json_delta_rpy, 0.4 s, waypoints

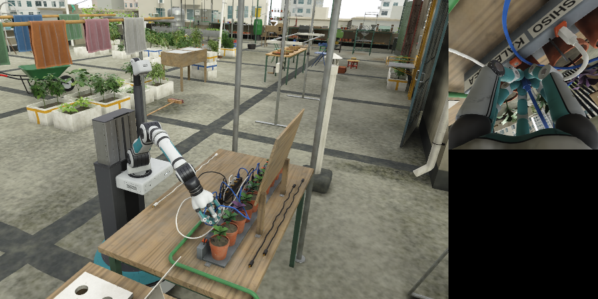R 738 -334 107, 50 11 -86, 86 0 51, 9, tips 0 -12 140, 11 -2 144, 10 9 142, -9 9 142, -11 0 144. Base. Camera 1269 -1428 983, -38 83 -40, 91 42 3

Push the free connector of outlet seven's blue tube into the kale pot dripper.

{"arm": {"position": {"x": 0.2, "y": -1.0, "z": -2.6}, "grip": 0.17, "thumb": {"thumb_x": 0.0, "thumb_y": 24.8, "thumb_z": -20.9}, "index": {"index_x": -43.3, "index_y": 12.7, "index_z": -48.2}, "middle": {"middle_x": -25.1, "middle_y": -30.7, "middle_z": -40.2}, "ring": {"ring_x": 24.5, "ring_y": -30.7, "ring_z": -39.1}, "little": {"little_x": 43.9, "little_y": 9.4, "little_z": -47.8}}, "base": {"forward": -0.2, "left": 0.1, "turn_left": 0.0}}
